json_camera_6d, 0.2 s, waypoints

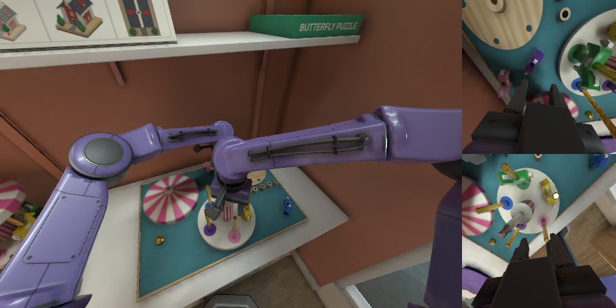R 1 158 454, -1 73 68, 97 17 -17, 45. L -53 76 686, -8 74 67, -11 66 -74, 45. Base. Camera 1427, 0 -74 -67
{"right": {"position": [0.001, 0.158, 0.454], "rotation": [0.239, -0.657, 0.715, 0.971, 0.170, -0.168], "gripper": 0.045}, "left": {"position": [-0.053, 0.076, 0.686], "rotation": [0.991, 0.131, -0.024, -0.105, 0.662, -0.742], "gripper": 0.045}, "base": [0.000, 0.000, 0.000]}

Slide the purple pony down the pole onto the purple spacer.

{"right": {"position": [0.105, 0.151, 0.465], "rotation": [0.230, -0.657, 0.718, 0.973, 0.157, -0.168], "gripper": 0.045}, "left": {"position": [-0.007, 0.086, 0.702], "rotation": [0.879, 0.380, -0.288, -0.470, 0.591, -0.655], "gripper": 0.045}, "base": [0.000, 0.000, 0.000]}
